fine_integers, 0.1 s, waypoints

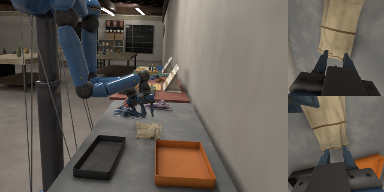R 488 -88 924, 16 0 -99, 99 0 16, 39. L 442 44 886, 44 0 -90, -90 0 -44, 45. Base. Camera 523 -1439 1342, -4 97 -22, 100 5 4
48786,-8816,92418,21343,21393,1791,3897,44153,4355,88610,-19660,19713,-4561,4501,0,0,0

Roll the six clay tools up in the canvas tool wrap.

49575,-8845,92082,21272,21314,1883,3597,45195,4303,89626,-20133,20142,-3802,3901,-14,46,7
